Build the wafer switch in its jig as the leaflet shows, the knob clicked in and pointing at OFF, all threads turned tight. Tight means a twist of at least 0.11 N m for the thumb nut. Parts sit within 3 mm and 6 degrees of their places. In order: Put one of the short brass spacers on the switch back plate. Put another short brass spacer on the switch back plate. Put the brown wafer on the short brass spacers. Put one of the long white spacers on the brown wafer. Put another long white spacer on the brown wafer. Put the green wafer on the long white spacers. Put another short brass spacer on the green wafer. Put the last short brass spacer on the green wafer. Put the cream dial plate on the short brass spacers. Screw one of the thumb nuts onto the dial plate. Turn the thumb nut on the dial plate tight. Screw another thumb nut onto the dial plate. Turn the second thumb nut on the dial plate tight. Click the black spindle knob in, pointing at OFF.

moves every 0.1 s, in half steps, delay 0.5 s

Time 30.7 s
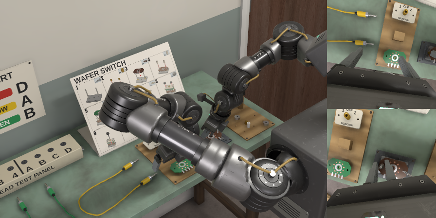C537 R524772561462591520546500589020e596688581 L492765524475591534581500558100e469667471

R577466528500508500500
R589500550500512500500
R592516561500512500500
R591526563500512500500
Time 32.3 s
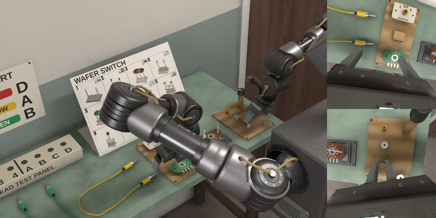C537 R568772584466590526560500580020e637687599 L493765524475591534581500558100e469667471

R498526499
R499522502
R500514500
hold
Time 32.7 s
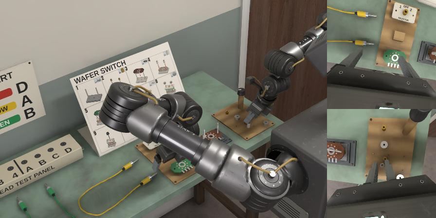C537 R568772584466590526560500580020e638688600 L492765524475591534581500558100e469667471

hold
R500500500500500500488
hold
hold
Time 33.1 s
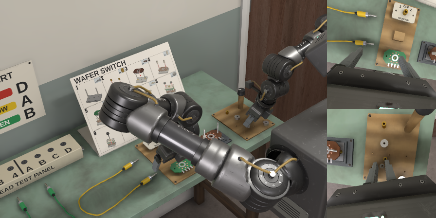C537 R568777584466590526560500580020e637691600 L492765524475591534581500558100e469667471

hold
hold
hold
R500496500 L502502501
R497478498 L512508508
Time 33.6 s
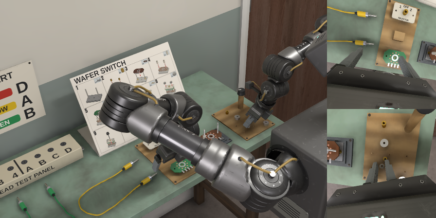C537 R568777584466590526560500580020e637692600 L492765524475591534581500558100e469667471

R489456495500498500500 L524514518
R466436486500496500500 L539520528
R444430476500494500500 L548526533
R422436467500492500500e432444473 L544524531
R412448460500490500500 L531518522
R405462459500490500500 L514508511
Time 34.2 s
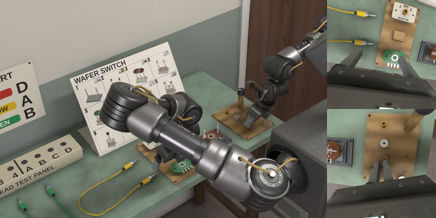C537 R568776584466590526560500580011e637691600 L493766524475591534581500558100e470667472

R407472457500492500500
R423486465500494500500
R444496476 L500500500
R471500489 L502500501
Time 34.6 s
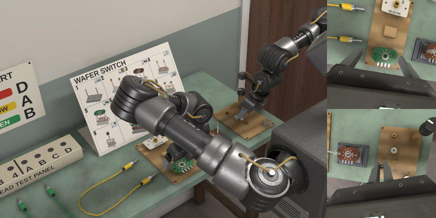C537 R558763580465590525557500582011e629681596 L501771530475591534581501558100e475670484

R490500496
hold
hold
hold
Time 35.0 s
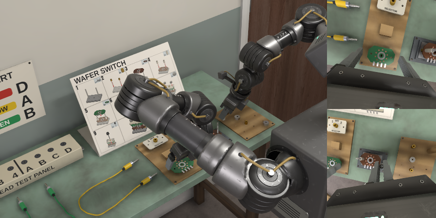C537 R541758572464590523552499585011e613677589 L503772532475591534581500558100e477671486

R498506499 L500512500
R500510500 L502526501
R500518500 L502534501
R499526502 L502530501
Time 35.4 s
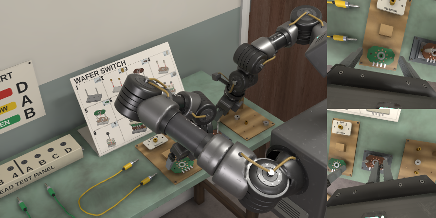C537 R537758571464590523552500586011e610678588 L503772532475591534581500558100e477671486

R500544500 L500518500
R500554500 L500506500502500501479
R501550498
R500536500
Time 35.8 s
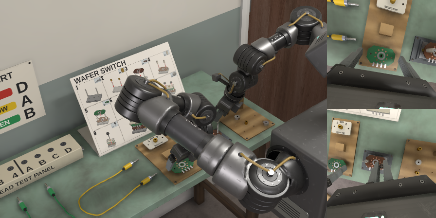C537 R537759571463590523552500586011e610678588 L503774532475591534581500558100e477673487

R500520500
hold
R501500498
hold
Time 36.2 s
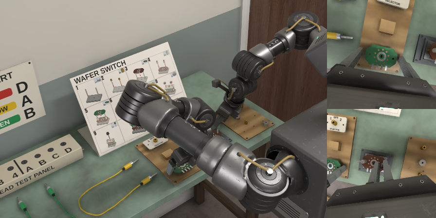C537 R537765571464590523552500586011e609684588 L503778532475591534581500558100e477677488

hold
hold
hold
R500500500500500500509
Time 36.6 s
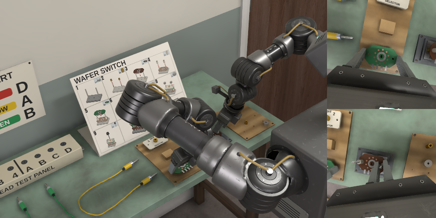C537 R537771571463590523552500586011e608688589 L503778532475590535581500558083e477677488

hold
hold
hold
R504488498
R512470493
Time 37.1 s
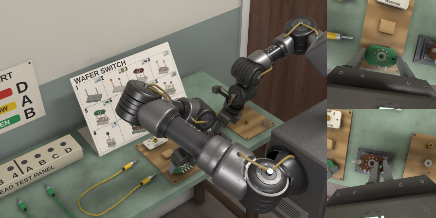C537 R537771571463590523552500586011e608688589 L503778532475590535581500558083e477677488

R525444487e516450501 L501486498
R536426485e523434501 L503460499e505460492
R552434500500504500500 L511432512e518436495
R569470530500508500500 L529414533e535426505
R579510555500510500500 L545416555498500499500e553430522
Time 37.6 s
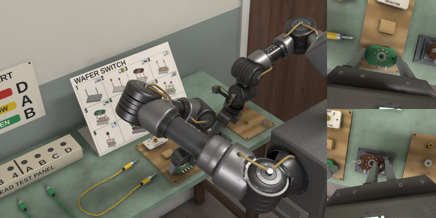C537 R537771571463590522552500586020e609687589 L503778532475590535581500558083e477677488

R579534569498510499500 L561428575
R573544568498510499500 L568450586
R568550565500510500500 L573466590
R555550552502508501500 L572486588
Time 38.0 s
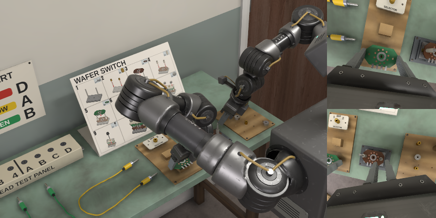C537 R543759569463590523552500585020e613677589 L504771533475590535581500558083e478671487

R538546536 L573506590
R520534520500502500500 L563528576e573528561
R506518509 L543540551
L520536527
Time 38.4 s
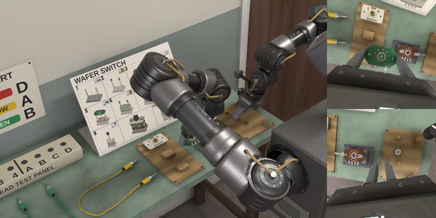C537 R558763581465590525558500581020e629681596 L515757546475591534581500558083e490660494

L506520509
R499498497
hold
hold
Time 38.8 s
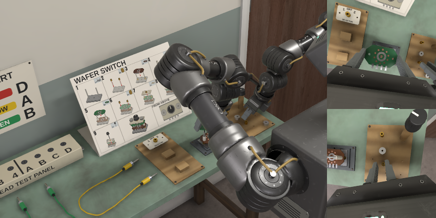C537 R567772589466590526561500579020e639689600 L529757563475591534581500558083e505662507

hold
hold
hold
hold
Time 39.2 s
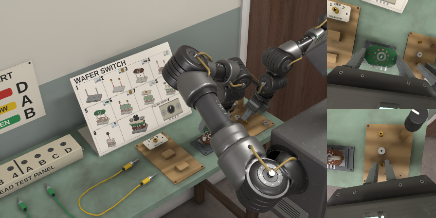C537 R567772589466590527561500579020e640689600 L531762566476591535581500558083e509666510

R500512500 L500504500502498501500
R498526499 L500508500501498503500
R498534499 L500512500
R500532500 L500514500
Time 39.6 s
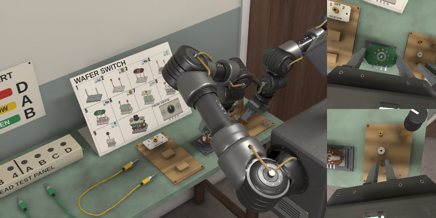C537 R567772589466590527561500579020e640689600 L531762566475591535581500558083e509666510

R500520500 L498524499
R500508500500500500488 L501534498
L500532500
L500526500
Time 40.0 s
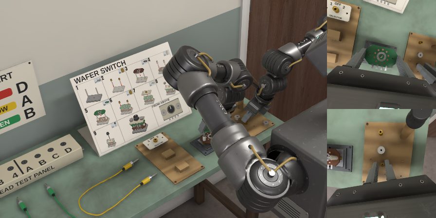C537 R567775589466590527561500579020e639691600 L531763566474590535581500559083e509667511

hold
L501504498
hold
hold
